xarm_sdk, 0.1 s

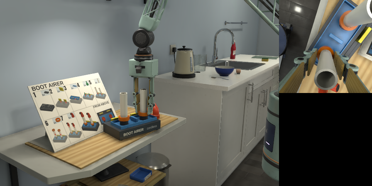R 693 -99 116, 0 0 -100, 96 -28 0, 51. Base. Camera 486 1211 518, 17 -96 -24, -99 -17 0
arm.set_servo_cartesian([693.2, -99.3, 116.2, -180.0, 0.0, 73.5])
arm.set_gripper_position(245)
base.move(0.0, 0.0, 0.0)

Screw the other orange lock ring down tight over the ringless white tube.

arm.set_servo_cartesian([693.2, -99.3, 116.2, -180.0, 0.0, 73.4])
arm.set_gripper_position(305)
